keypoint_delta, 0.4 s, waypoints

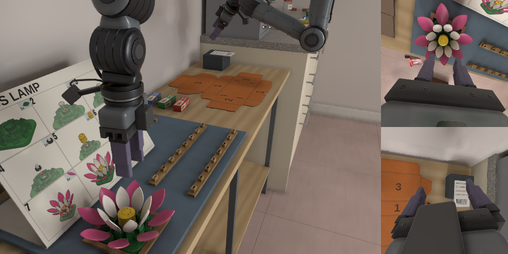R 112 304 1568, -48 79 39, 20 -33 92, 94. L -112 334 505, 0 100 0, 26 0 97, 43. Base. Camera 512, 0 46 89, 100 0 0

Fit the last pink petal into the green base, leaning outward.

done
